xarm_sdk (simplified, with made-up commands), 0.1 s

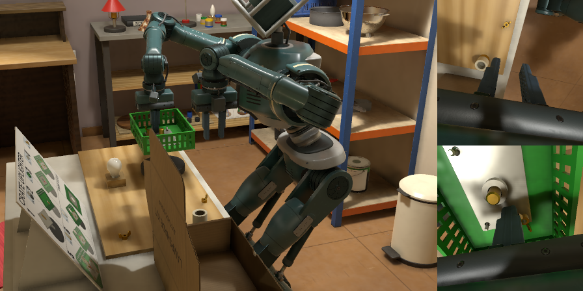R 424 -29 886, 1 -1 -100, 100 -1 1, 0. L 334 271 971, 1 -1 -100, -100 2 -1, 30. Base. Camera 783 1568 1522, -31 -87 -39, -94 34 0
right.set_servo_cartesian([424.3, -29.3, 885.5, 179.3, 0.7, 89.2])
right.set_gripper_position(0)
left.set_servo_cartesian([333.9, 270.6, 970.6, -179.4, -0.5, -90.9])
left.set_gripper_position(230)
base.move(0.0, 0.0, 0.0)

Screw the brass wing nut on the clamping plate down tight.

right.set_servo_cartesian([446.2, -27.7, 885.6, 179.2, 0.6, 89.2])
left.set_servo_cartesian([333.9, 270.5, 970.5, -179.4, -0.5, -90.9])
